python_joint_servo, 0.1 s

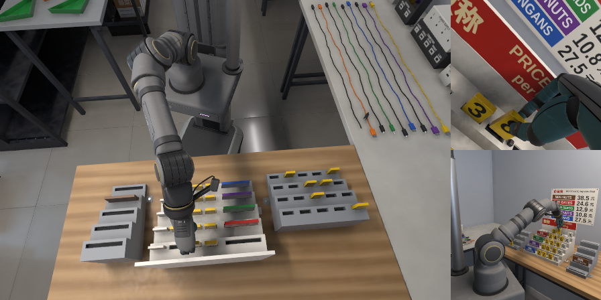R joints -2 52 46 54 -51 46 26, 648 261 1011, 8 4 -100, 94 33 9, 0, tips 13 29 104, 14 45 106, 6 37 53. Torso joints 524. Base. Camera 683 362 1625, -43 -14 -89, -29 96 -1
arm.servo_j([-0.033, 0.904, 0.797, 0.950, -0.893, 0.794, 0.454])
arm.gripper.move(0.000)
arm.move_thumb(0.013, 0.029, 0.104)
arm.move_index(0.014, 0.045, 0.106)
arm.move_middle(0.006, 0.037, 0.053)
torso.move(0.524)
base.move(0.000, 0.000, 0.000)

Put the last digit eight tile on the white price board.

arm.servo_j([-0.032, 0.907, 0.787, 0.969, -0.899, 0.774, 0.469])
arm.move_thumb(0.015, 0.038, 0.101)
arm.move_index(0.016, 0.037, 0.103)
arm.move_middle(0.006, 0.038, 0.052)
